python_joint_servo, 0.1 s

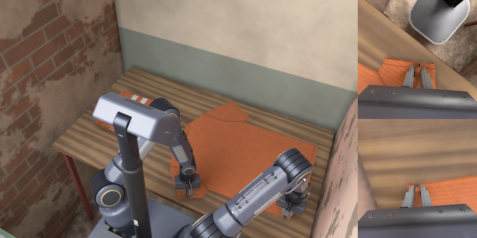R joints 22 45 -15 95 -13 30 -20, 430 -428 14, 0 0 -100, 2 100 0, 14. L joints -39 60 -11 116 -26 16 89, 340 7 14, 0 -1 -100, -52 86 -1, 15. Torso joints 586. Base. Camera -422 -322 1340, 63 31 -71, 43 -90 0
right.servo_j([0.392, 0.791, -0.258, 1.665, -0.228, 0.517, -0.346])
right.gripper.move(0.014)
left.servo_j([-0.678, 1.055, -0.196, 2.020, -0.446, 0.283, 1.547])
left.gripper.move(0.015)
torso.move(0.586)
base.move(0.000, 0.000, 0.000)

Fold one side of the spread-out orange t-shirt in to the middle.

right.servo_j([0.389, 0.798, -0.259, 1.668, -0.228, 0.510, -0.341])
right.gripper.move(0.009)
left.servo_j([-0.678, 1.061, -0.198, 2.020, -0.446, 0.278, 1.548])
left.gripper.move(0.010)
